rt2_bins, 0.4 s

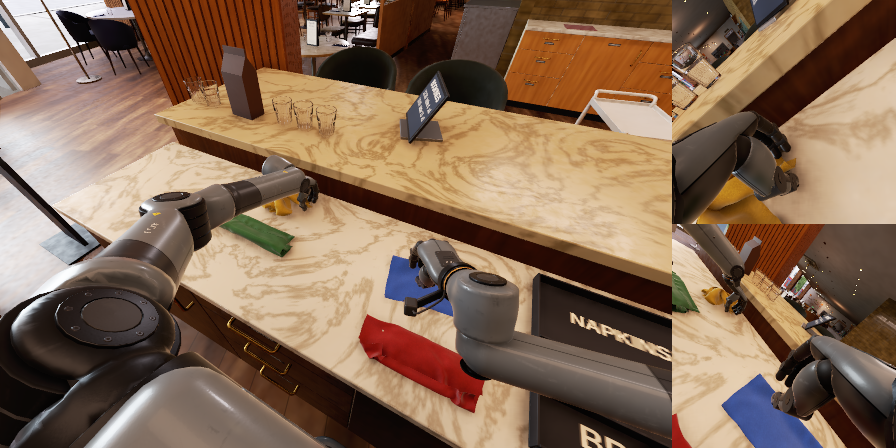R 494 40 161, 25 15 -96, 83 47 29, 16, tips 16 30 123, 25 63 125, 6 63 125, -14 63 121. L 701 465 16, 0 0 -100, -100 -1 0, 32, tips 17 -23 123, 26 -71 125, 6 -71 124, -15 -71 121. Base. Head 29 46. Camera 121 39 644, 61 33 -72, 48 -88 0

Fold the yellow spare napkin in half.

0 128 128 128 128 128 128 211 128 128 128 128 128 128 128 128 128 128 128 128 128 129 128 128 128 128 195 128 124 128 128 132 128 128 133 128 128 132 128 128 128 128 128 128
